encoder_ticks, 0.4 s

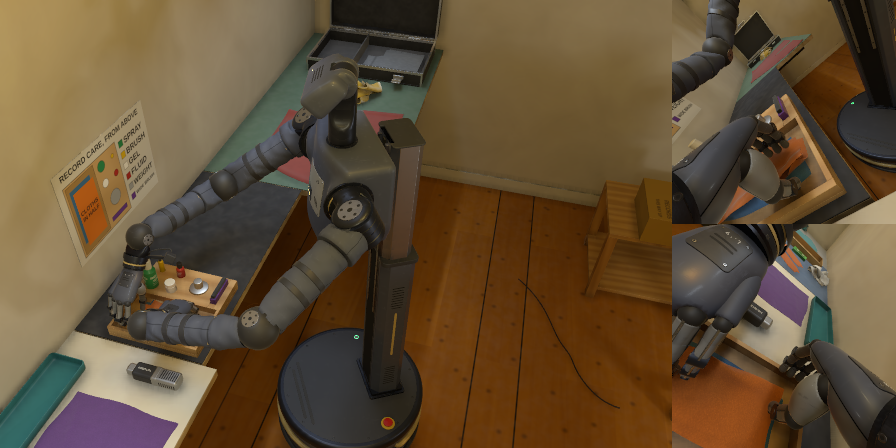R joints 55 6 -55 60 55 -59 -17, 641 43 60, 0 0 -100, 57 82 1, 44, tips 15 17 124, 21 76 125, 4 76 125, -12 77 121, -27 78 109. L joints 66 31 -84 63 125 -80 -102, 507 115 47, -11 -19 -98, 54 81 -22, 45, tips 15 -17 124, 21 -76 125, 4 -76 125, -12 -77 122, -28 -79 109. Torso joints 719. Base. Camera 407 1260 1343, -20 -73 -65, -97 25 1
2679,2116,1425,2728,2678,1379,1857,44,15,17,124,21,76,125,4,76,125,-12,77,121,-27,78,109,2795,2398,1094,2769,3467,1139,890,45,15,-17,124,21,-76,125,4,-76,125,-12,-77,122,-28,-79,109,719,0,0,2048

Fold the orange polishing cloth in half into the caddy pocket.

2724,2126,1442,2781,2684,1307,1899,44,15,16,124,21,77,125,4,76,125,-12,77,121,-27,79,110,2878,2439,1085,2888,3418,1142,1013,44,15,-18,125,21,-76,125,4,-76,125,-12,-76,122,-28,-79,109,720,0,0,2048
